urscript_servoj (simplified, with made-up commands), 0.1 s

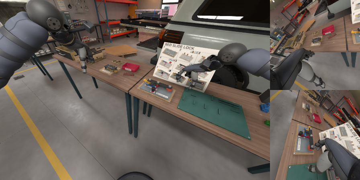R joints 130 70 -119 107 98 -58 12, 533 -315 143, 0 0 -100, 91 41 1, 60, tips 15 9 124, 24 84 125, 6 84 125, -10 40 66, -22 39 59. L joints 98 43 -63 98 70 -99 49, 574 203 249, 0 0 -100, -100 0 0, 96, tips 15 12 123, 21 -106 124, 4 -106 125, -13 -107 122, -28 -104 102. Torso joints 621. Base. Camera 134 -6 453, 75 -5 -66, -6 -100 0
right: servoj([2.2615, 1.2185, -2.0802, 1.8615, 1.7067, -1.0071, 0.2026])
right: rq_move(95)
right: set_thumb([0.015, 0.009, 0.124])
right: set_index([0.024, 0.084, 0.125])
right: set_middle([0.006, 0.084, 0.125])
right: set_ring([-0.010, 0.040, 0.066])
right: set_little([-0.022, 0.039, 0.059])
left: servoj([1.7168, 0.7463, -1.0988, 1.7062, 1.2271, -1.7272, 0.8472])
left: rq_move(0)
left: set_thumb([0.015, 0.012, 0.123])
left: set_index([0.021, -0.106, 0.124])
left: set_middle([0.004, -0.106, 0.125])
left: set_ring([-0.013, -0.107, 0.122])
left: set_little([-0.028, -0.104, 0.102])
set_torso([0.621])
set_base([0.000, 0.000, 0.0000])

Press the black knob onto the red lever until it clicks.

right: servoj([2.2737, 1.2602, -2.0725, 1.8638, 1.7072, -1.0432, 0.1905])
right: set_little([-0.021, 0.039, 0.059])
left: servoj([1.7166, 0.7461, -1.0993, 1.7059, 1.2262, -1.7269, 0.8469])
set_base([0.000, 0.000, 0.0001])
